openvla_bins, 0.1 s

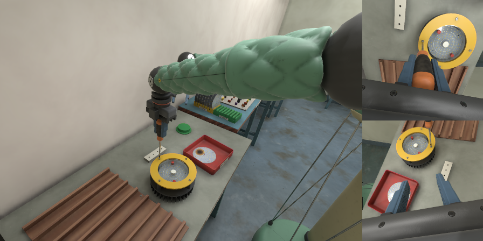R -6 -91 880, -16 96 -22, -99 -15 6, 50. L -80 43 725, -9 84 53, 75 41 -52, 27. Base. Camera 658, 9 -84 -53

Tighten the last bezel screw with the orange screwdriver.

128 128 128 128 128 128 115 129 128 128 132 94 107 1 128 128 128
